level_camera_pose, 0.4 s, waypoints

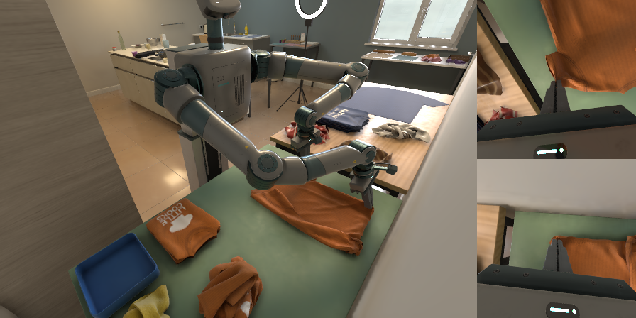R 484 650 599, 37 93 -2, -68 25 -69, 2. L 298 624 857, 17 97 17, -85 23 -47, 3. Base. Camera 699, -2 57 82, 100 4 0
R621662400537593498432525431002 L575656464517597517415523453003 B500500500

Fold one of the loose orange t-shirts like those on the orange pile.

R617661396547588510436541435000 L566654455524594524426534442000
